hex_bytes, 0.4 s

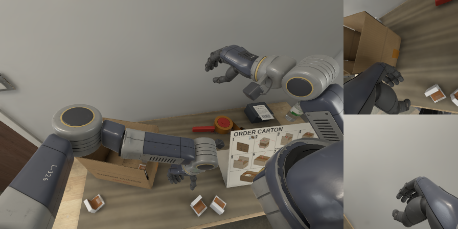R 130 285 407, -33 82 47, -47 -57 67, 25, tips 15 26 124, 21 67 126, 4 66 125, -13 67 121, -27 69 109. L 54 602 173, 14 90 -42, 61 -41 -67, 44, tips 15 -18 124, 21 -76 125, 4 -76 125, -12 -77 122, -28 -79 110. Base. Head -20 50. Camera 803, 0 77 64, 100 0 0

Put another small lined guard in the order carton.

800800800800800800BC98008008008008008008008008008008008008008008009778D2C8888A6FB8AA8B3800800800800800800800800800800800800800800800800800800800800
